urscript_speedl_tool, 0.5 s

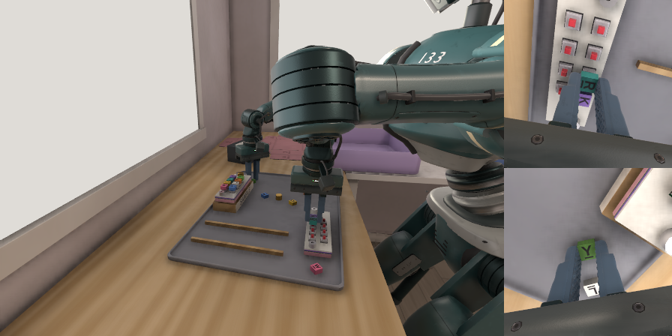R 0 365 936, 0 100 0, -87 0 -50, 17. L 146 333 597, 2 100 9, -97 0 23, 17. Base. Camera 390, 0 33 94, 100 0 0

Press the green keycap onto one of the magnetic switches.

speedl(in_tool([0.000, 0.000, 0.000, 0.00, 0.00, 0.00]), a=5) # right
rq_move(255) # right
speedl(in_tool([-0.001, 0.000, -0.021, 0.00, 0.00, 0.00]), a=5) # left
rq_move(255) # left
set_base([0.000, 0.000, 0.000])
